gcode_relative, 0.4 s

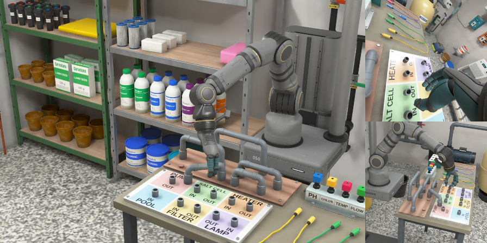R 531 -25 969, -13 -11 -99, 73 66 -17, 31, tips 13 17 104, 17 61 105, 3 61 105. Base. Camera 1722 659 1752, -76 -50 -42, -55 84 0

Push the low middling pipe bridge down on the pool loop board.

G91 G1 X-52.9 Y-42.5 Z-4.5 A-0.5 B0.1 C3.9 S31.1
